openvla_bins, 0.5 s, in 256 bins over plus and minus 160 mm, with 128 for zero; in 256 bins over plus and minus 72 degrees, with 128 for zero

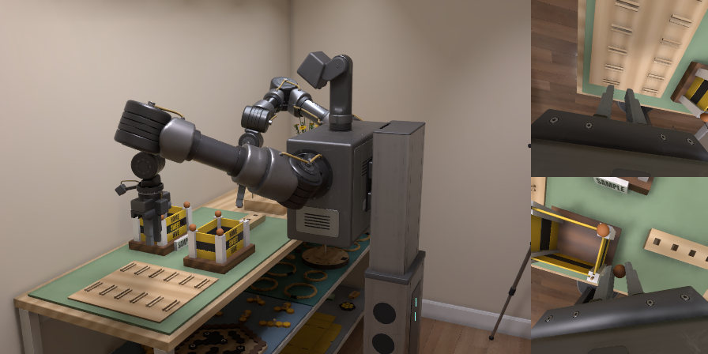R -88 84 1898, -20 95 24, -5 -26 97, 21. L -299 166 1507, 1 97 25, 46 -23 86, 21. Base. Camera 727, -2 -97 -25

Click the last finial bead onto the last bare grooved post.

140 138 86 128 128 128 0 128 128 128 128 128 128 48 128 128 128
